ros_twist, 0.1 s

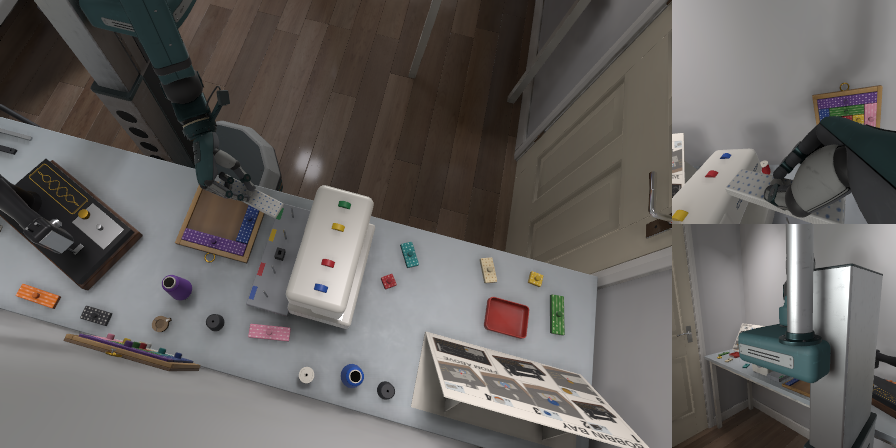R 416 -397 345, 80 -13 -59, -16 -99 0, 2, tips 15 34 124, 16 58 126, 7 45 63. Base. Camera 643 -696 1141, -4 33 -94, 97 24 5

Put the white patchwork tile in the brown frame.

twist: {linear: {x: 0.000, y: 0.000, z: 0.000}, angular: {x: 0.00, y: 0.00, z: 0.00}}
gripper: {position: 0.000}
thumb: {thumb_x: 0.000, thumb_y: 0.000, thumb_z: 0.000}
index: {index_x: 0.000, index_y: 0.000, index_z: 0.000}
middle: {middle_x: 0.000, middle_y: 0.000, middle_z: 0.000}
cmd_vel: {linear: {x: -0.280, y: 0.000}, angular: {z: 0.00}}
